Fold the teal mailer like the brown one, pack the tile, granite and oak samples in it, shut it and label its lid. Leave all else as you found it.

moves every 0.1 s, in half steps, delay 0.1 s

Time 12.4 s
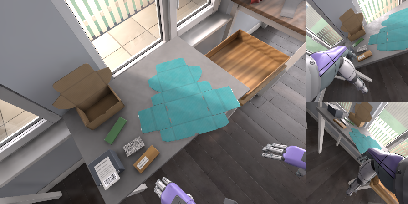C563 R594668261500600500421500561096t515488623i521606624m504606625r487607622e672627201 L498649238500600500579500439096t515512623i521394624m504394625r487393622e506632155

hold
B503500497
B511500488
B522500474
B534499461
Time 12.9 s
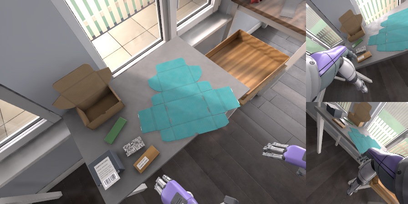C563 R595667262500600500422500562096t515488623i521606624m504606625r487607622e671627201 L498649241500600500578500438096t515512623i521394624m504394625r487393622e505632157

B545498450
B553498440
B560497431
B564496426
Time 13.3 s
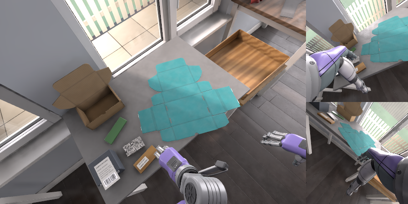C563 R597668275500600500434500575096t515488623i521606624m504606625r487607622e660627201 L498649272500600500566500425096t515512623i521394624m504394625r487393622e489632189

B569496422
B571495418
B571495419
B567496423
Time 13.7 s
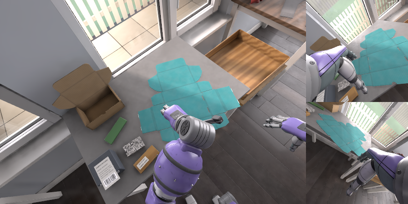C563 R602668291500600500453500588096t515488623i521606624m504606625r487607622e648627204 L505649310500600500547500412096t515512623i521394624m504394625r487393622e478632231

B563497428
B556497435
B548497445
B539498455
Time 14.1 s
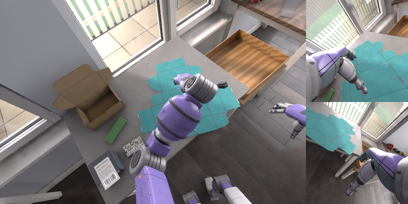C563 R610668302500600500471500596096t515488623i521606624m504606625r487607622e638627208 L518649339500600500530500404096t515512623i521394624m504394625r487393622e477632267

B529499466
B517500480
hold
hold
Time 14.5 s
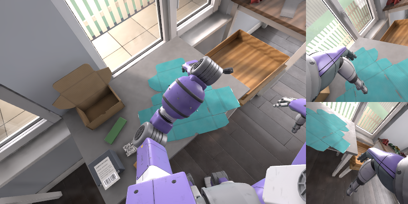C563 R613668306500600500477500597096t515488623i521606624m504606625r487607622e635627210 L524649349500600500523500403096t515512623i521394624m504394625r487393622e478632279

hold
hold
hold
hold
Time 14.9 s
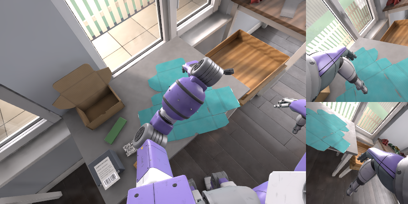C563 R613668305500600500477500597096t515488623i521606624m504606625r487607622e635627210 L524649348500600500523500403096t515512623i521394624m504394625r487393622e478632279

hold
hold
R500498500 L500496500
Re504504502 Le501510508
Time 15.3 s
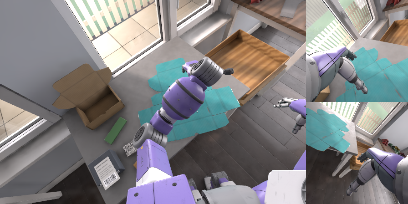C563 R613668305500600500477500597096t515488623i521606624m504606625r487607622e635627210 L524649348500600500523500403096t515512623i521394624m504394625r487393622e478632279

R500500500e504508502 L500500500e502518514
Re504508502 L500506500e501522512
L500496502e501508508
hold
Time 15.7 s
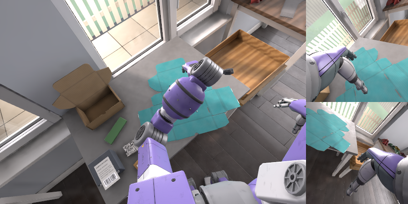C563 R613668305500600500477500597096t515488623i521606624m504606625r487607622e636628210 L524649348500600500523500403096t515512623i521394624m504394625r487393622e478635281

hold
R500502500
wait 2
Ri499500500m500495500r500499500
Ri497500500m500471496r500482501
